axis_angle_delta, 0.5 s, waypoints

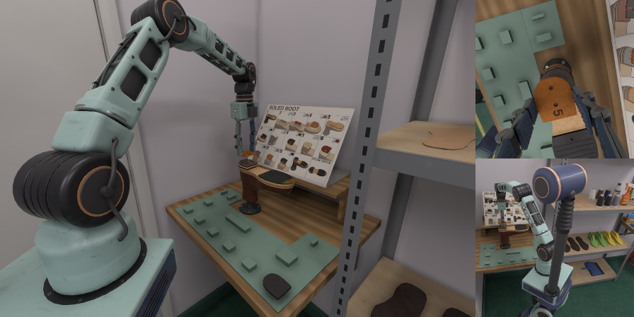R 573 -219 1050, 0 -1 -100, 71 -71 0, 55. Base. Camera -234 -275 1284, 94 11 -32, 10 -99 -4

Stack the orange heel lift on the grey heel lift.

position: 0.7 -0.3 -1.4; rotation: 0.17 -0.98 -0.04 0.7; gripper: 4.7
base: 0.0 0.0 0.0
